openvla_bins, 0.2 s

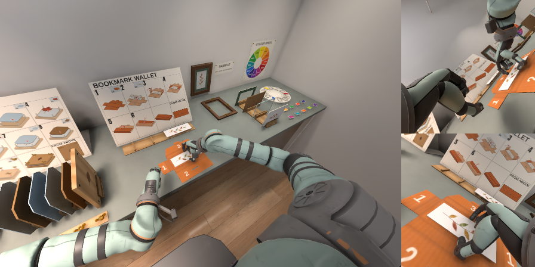R -64 107 692, -30 77 56, -57 -62 54, 29, tips 14 11 91, 13 68 92, 5 38 54. L -163 150 553, -13 -3 99, 3 100 4, 3, tips 16 -13 104, 16 -27 66, 5 -30 61. Base. Camera 579, 6 -69 -72

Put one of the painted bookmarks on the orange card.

128 127 127 128 128 128 103 128 126 129 128 130 129 128 128 128 128 128 128 128 128 128 8 128 128 128 128 128 128 128 128 128 128 128 128
